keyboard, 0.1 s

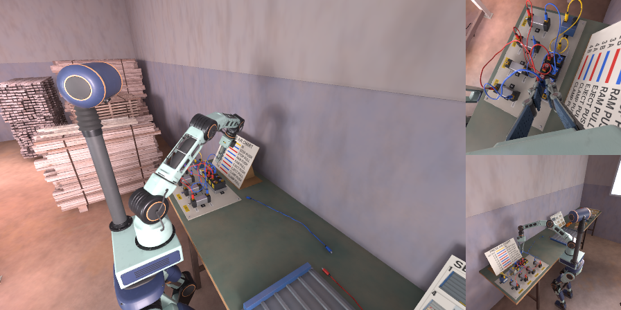R -99 602 1205, -41 90 16, 39 1 92, 12. Base. Camera 818, -1 43 90, 100 2 0

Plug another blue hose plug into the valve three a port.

> d1 f19 w2 i1 q1 j3 x12
